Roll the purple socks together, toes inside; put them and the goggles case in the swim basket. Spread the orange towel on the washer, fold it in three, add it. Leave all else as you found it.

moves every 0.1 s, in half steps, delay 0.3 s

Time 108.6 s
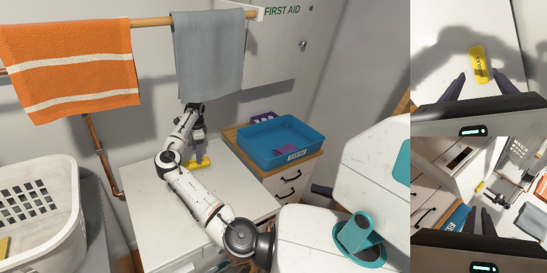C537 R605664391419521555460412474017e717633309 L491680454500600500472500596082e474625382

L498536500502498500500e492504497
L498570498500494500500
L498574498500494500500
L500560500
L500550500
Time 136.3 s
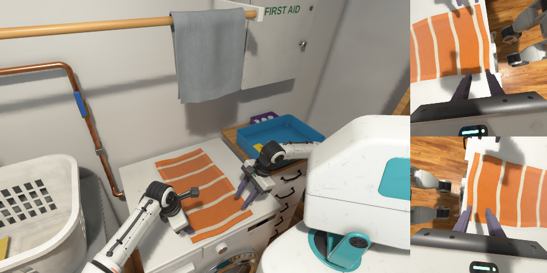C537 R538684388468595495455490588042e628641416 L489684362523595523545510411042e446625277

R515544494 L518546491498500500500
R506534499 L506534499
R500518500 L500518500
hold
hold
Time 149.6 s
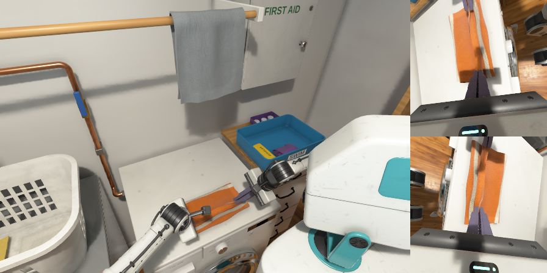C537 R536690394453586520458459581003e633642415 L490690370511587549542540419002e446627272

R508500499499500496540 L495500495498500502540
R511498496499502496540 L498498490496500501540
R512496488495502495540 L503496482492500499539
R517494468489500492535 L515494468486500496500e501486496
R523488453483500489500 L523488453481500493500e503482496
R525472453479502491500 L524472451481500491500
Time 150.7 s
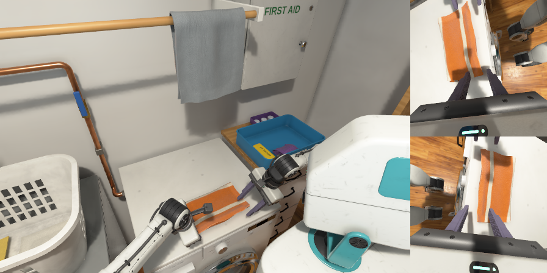C537 R542684384462592506459477588060e632638415 L495684358517593534545524414050e446624270

R493500531482568511500 L482474475499500504500
R493500531482568511500 L482476475499498504500
R495502532482568511500 L482476473
R495502532482568511500e492500499 L482476473502500502500
R495502532482568509500e491498503 L482478473501500504500
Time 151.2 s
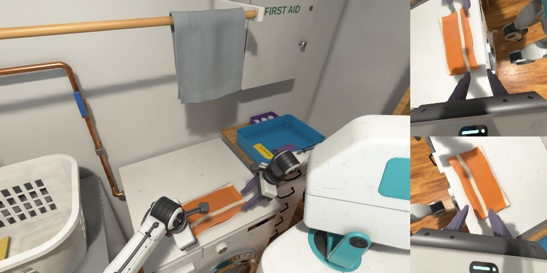C537 R541683390459590512514493599060e634639415 L491676350516593533545523414050e447624262

R497502530482566509500 L482476473
R497502530482568511500 L482476473500498502500
R496500528484564512500 L483476477499498504500
R498502516491538507500 L490488484
R499500506498514502500 L497496495
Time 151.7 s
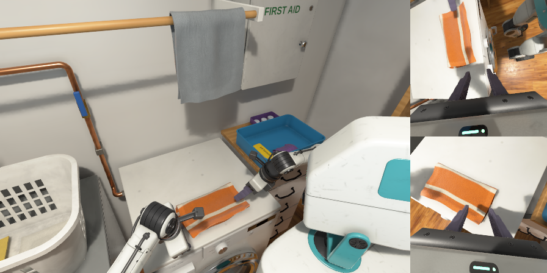C537 R540683399461589523570512570060e632641415 L486670343513593534545525414050e449626253

R500500502500502500500 L500500500500500500500
R500500500
R500504502
R494530515
R488556526
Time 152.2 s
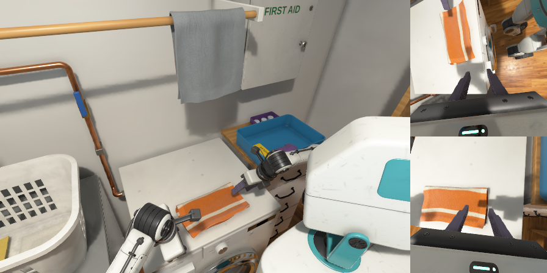C537 R540683403464589528587521545060e629642416 L483666340511593534545526415050e450627250

R488556522
R494542511
R497534504
R500532500
R500518500
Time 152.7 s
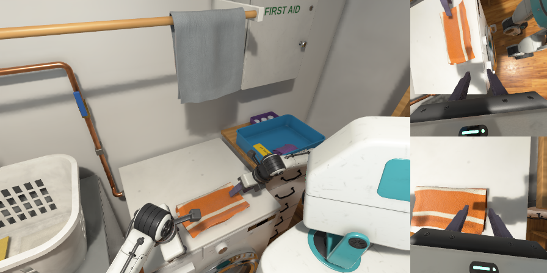C537 R538692407465589527587521545060e630647415 L484666340511593534546526415050e450627250

hold
R500504500
hold
R500504500498500500460
R500506498498500500460
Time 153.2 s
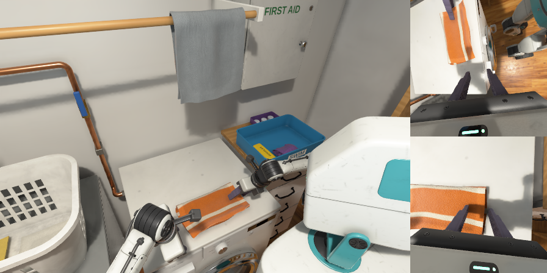C537 R537698407464589528587521545060e631650414 L484666340511593534545526415050e450627250

R500508498500500500460
R503508496
R503510496
R503512494
hold
R497510495496500501490
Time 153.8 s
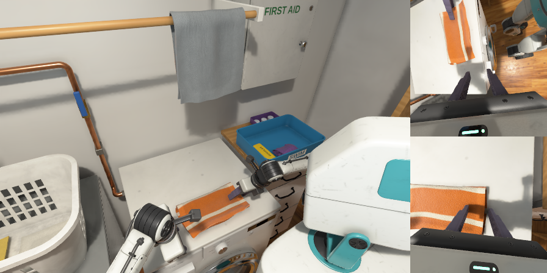C537 R537698407464589529587520545060e631650415 L484666340511593534545526415050e450627250

R500506500498500500490
R502506502498500500490
R500506502500500498490
R500506502500500498490
R502506502500500498490
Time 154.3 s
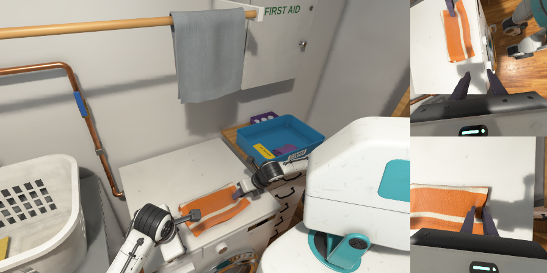C537 R538699406464589528587521545021e631650414 L484666339511593534546526415050e450627250

R504506501498500498492
R502506500498500498490
R502506500500500498490
R504506501500500498493
R502508500498500498492
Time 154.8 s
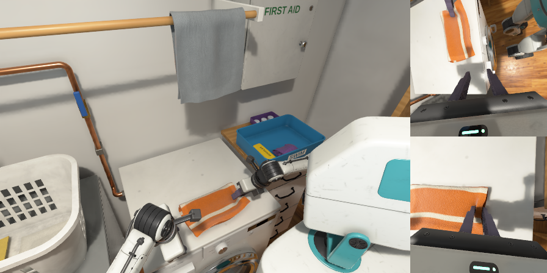C537 R537699407464589527587521545019e631650414 L484666340511593534545526415050e450627250

R502508500498500498492
R502506500500500498492
R504508501500500498494
R504508501500500498493
R504508501500500498493
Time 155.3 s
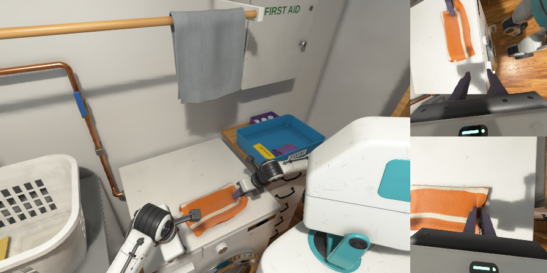C537 R537699407463589527586522545013e631650414 L484666340511593534545526415050e450627250

hold
hold
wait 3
R502478502e493478503
R501448504
R499426506
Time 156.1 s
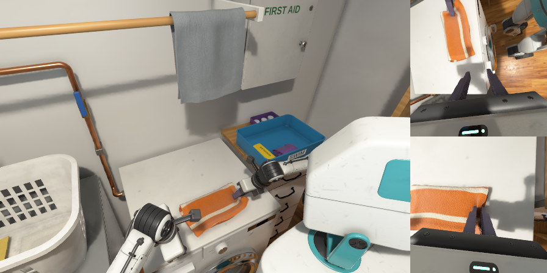C537 R537699407463589528586522545013e632650414 L484666340511593534545526415050e450627250

R499416506
R500404510502500498500
R500396514
R500392516502500498500
R501390516504500499500e484436498
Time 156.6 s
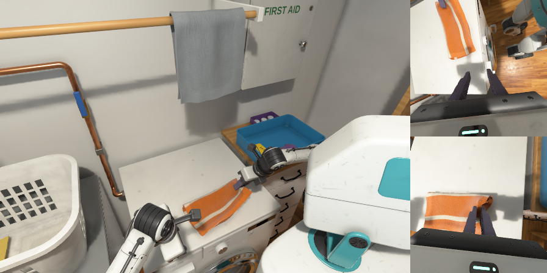C537 R537682408464589528587521545013e630642415 L484666340511593534545526415050e450626250

R503390517
R507392521504500499500e495430491
R513400532504500499500e508428487
R523408544506500499500e523434485 L500500500
R535418558506500499500e533446485
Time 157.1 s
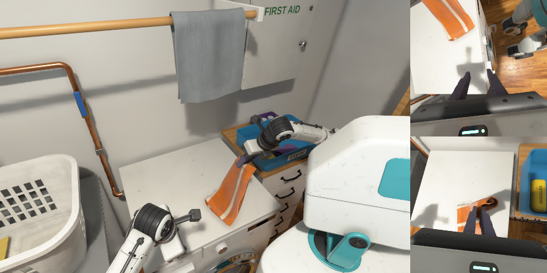C537 R538652413465589530587518546013e625627415 L484666340511593534546526415050e450626250

R542424569507502497500e532460487
R545428574507502497500e531462485
R545428574509500497500e529460482
R546426572509500497500e519464483
R546428572509500497500
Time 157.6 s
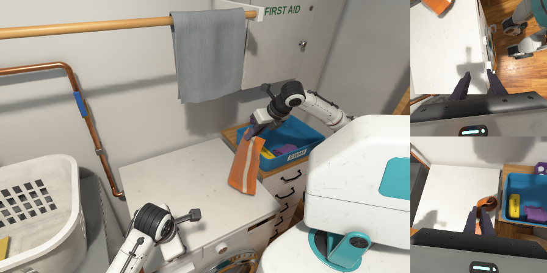C537 R546629427467588534587514546013e631611412 L484666340511593534545526415050e450626250

R545436574509500497500
R545450576509502497500
R542470579509502497500
R540488581509500497500
R540498583509500497500
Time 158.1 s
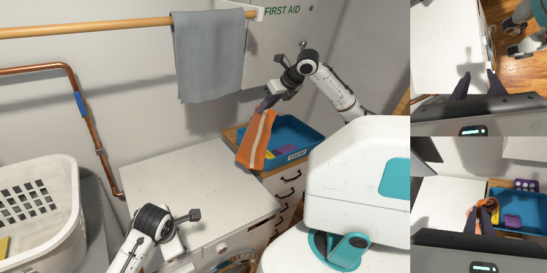C537 R559610447469587539587510548013e635602408 L483666340511593534546526415050e450626250

R540502583509502497500
R538502583509502497500e500498500
R538502583509500497500e498494498
R540500583509500497500
R536500579509502497500
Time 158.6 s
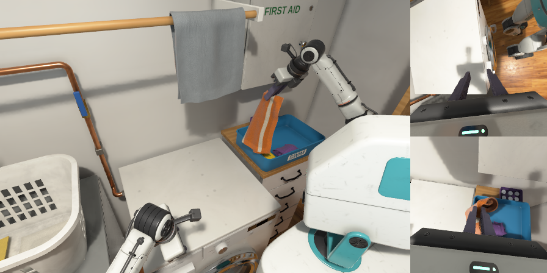C537 R570608469471585545588504548013e635602407 L484666340511593534545526415050e450626250

R521500548
R508498515
hold
hold
R498500500
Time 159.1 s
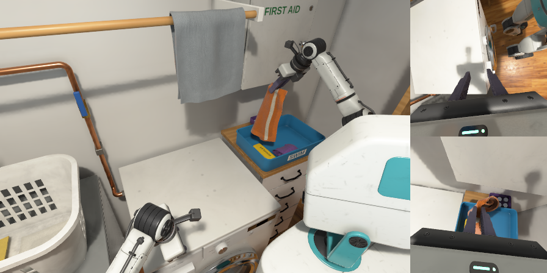C537 R579609487473583549588500547013e632601407 L483666340511593534546526415050e450626250

hold
hold
hold
hold
hold
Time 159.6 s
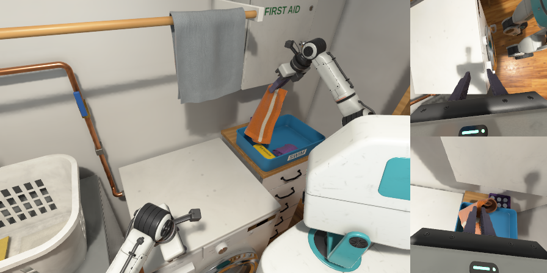C537 R579608486474583550588500547013e632601407 L483666340511593534546526415050e450626250

hold
hold
hold
hold
hold
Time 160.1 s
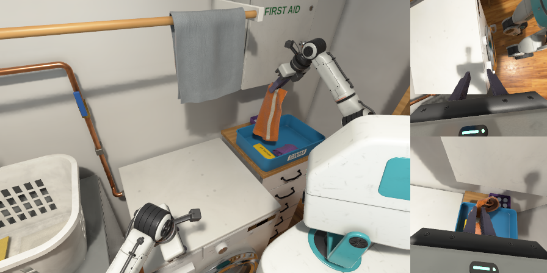C537 R579608486474583550588500547013e632601407 L484666340511593534545526415050e450626250

hold
hold
hold
hold
hold
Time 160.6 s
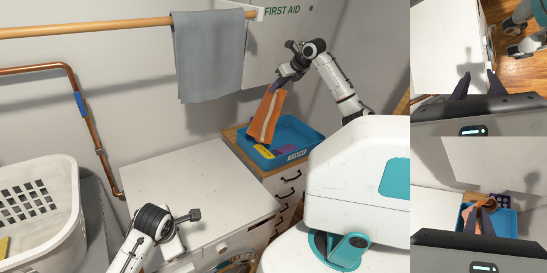C537 R579608486473583550588500547013e632601407 L484666340511593534545526415050e450626250

hold
hold
hold
hold
hold
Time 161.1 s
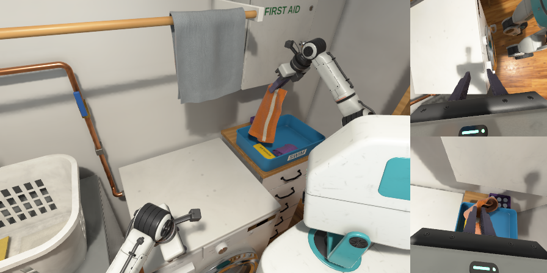C537 R579608486474583550588500547013e632601407 L484666340511593534545526415050e450626250

hold
hold
hold
hold
hold
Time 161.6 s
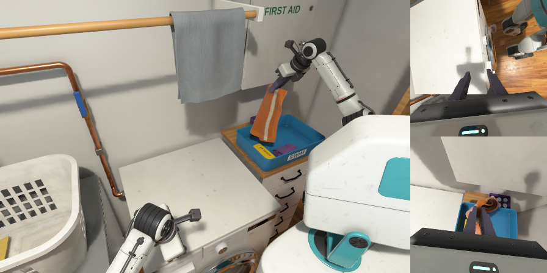C537 R579608486473583550588500547013e632601407 L484666340511593534545526415050e450626250

hold
hold
hold
hold
hold
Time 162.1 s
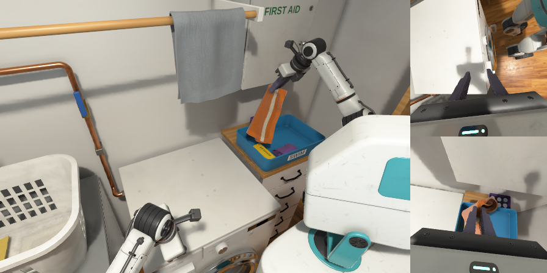C537 R579608486473583550588500547013e632601407 L484666340511593534545526415050e450626250

hold
hold
R503538505
R509576509
R516594515502500500500
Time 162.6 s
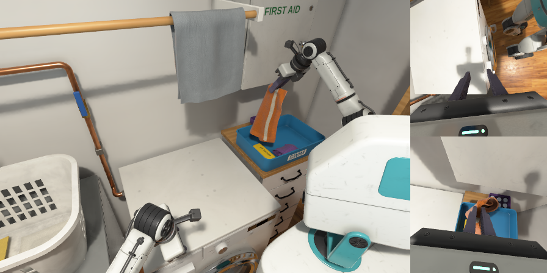C537 R579608486474583550588500547013e632601407 L484666340511593534545526415050e450626250

R518590513502498500500
R526582518
R538572526502500498500e545534497
R551564534504500499500
R559560538
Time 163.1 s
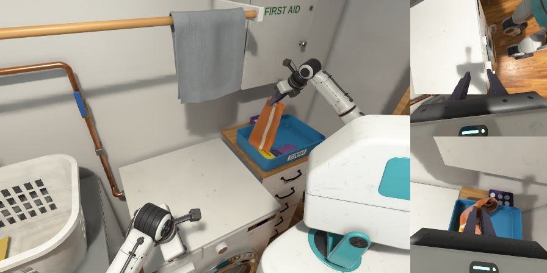C537 R582629489474582551588499547013e643613410 L484666340511593534545526415050e450626250

R561560538502500498500
R559560538502500498500
R559562536
R559564536
R554564533
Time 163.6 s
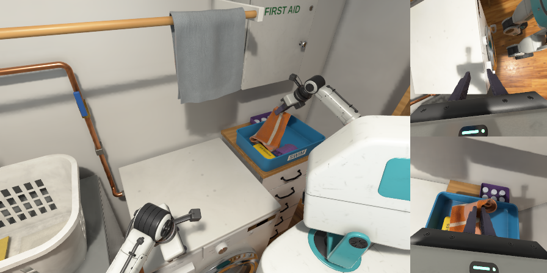C537 R597646499475581553588497547013e654622409 L484666340511593534546526415050e450626250

R546564527
R541566523
R537566520
R533566519e511516496
R532566517
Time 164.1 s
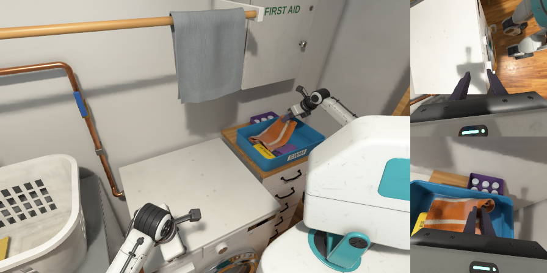C537 R611664507475581553588497547013e660630407 L483666340511593534546526415050e450626250

R534566517
R532562517
R519538511
hold
hold
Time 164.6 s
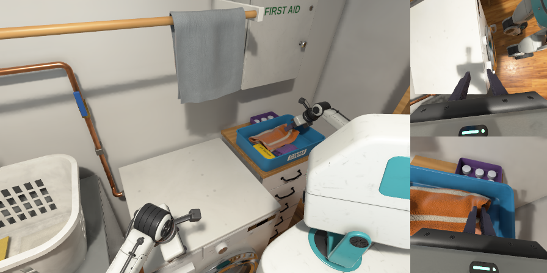C537 R621682512475581553588497547013e663636406 L483666340511593534545526415050e450626250

R500500498
hold
hold
hold
hold
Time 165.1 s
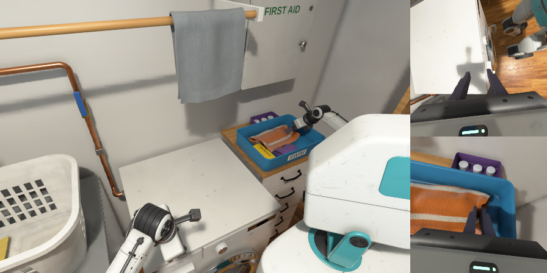C537 R622685513475581553588496547013e663637406 L483666340511593534546526415050e450626250

hold
R500500500500500500538
hold
hold
R502502500
hold
R500500500
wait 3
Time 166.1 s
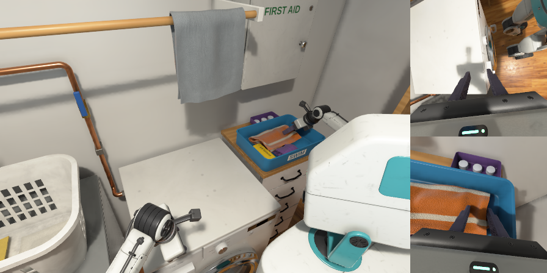C537 R622685513475581553588497547051e663637406 L484666340511593534545526415050e450626250

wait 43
R500500498
hold
R502496500
R502480502
R504462503
R505448495
R506442489
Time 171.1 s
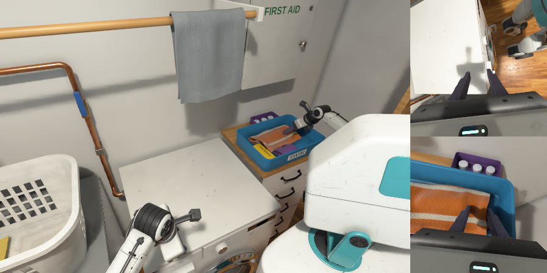C537 R622684513475581553588496547051e663637406 L484666340511593534545526415050e450626250

R505434481
R503426470
R501422456496500501500
R499424441491500503500e523470481
R499428429491500503500e527476480
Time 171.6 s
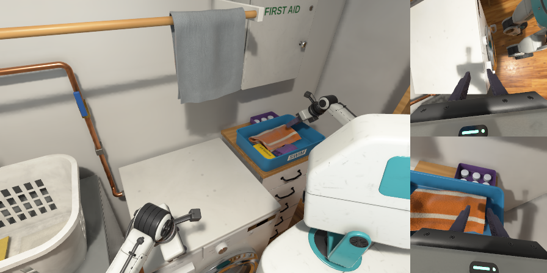C537 R624669510475581553588496547051e664633405 L484666340511593534545526415050e450626250

R502434419489500504500e527488480
R504446412487500504500e530492476
R507458404487498504500
R508464398487498504500
R507468404489498504500
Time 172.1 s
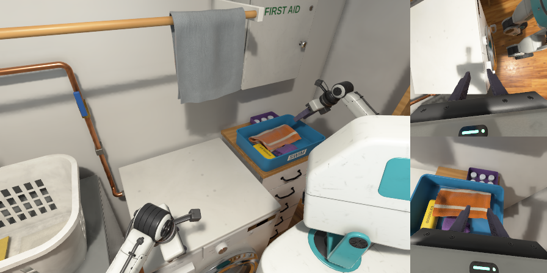C537 R624649492472583548588502547051e671628400 L484666340511593534545526415050e450626250

R503482440
R501494480496500501500
hold
hold
hold
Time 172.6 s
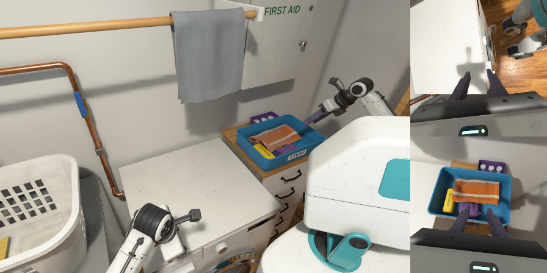C537 R625641470470586542588508547051e680628393 L484666340511593534545526415050e450626250

hold
R500502500
hold
hold
hold
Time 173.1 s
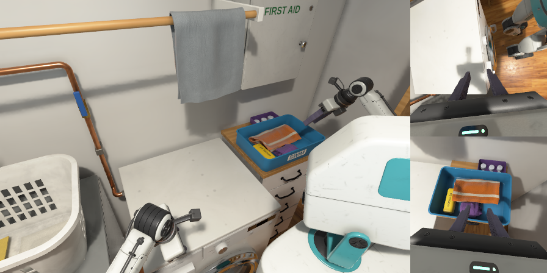C537 R625641471470586541588509547051e680628393 L484666340511593534545526415050e450626250

hold
hold
hold
hold
hold
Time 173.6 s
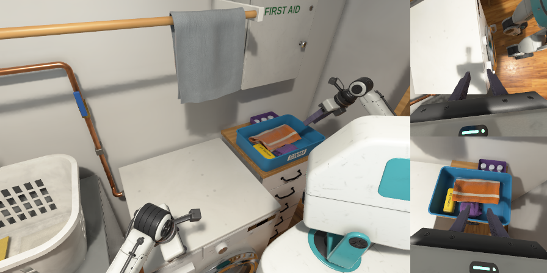C537 R625641470470586541588509547051e680628393 L484666340511593534545526415050e450626250

done
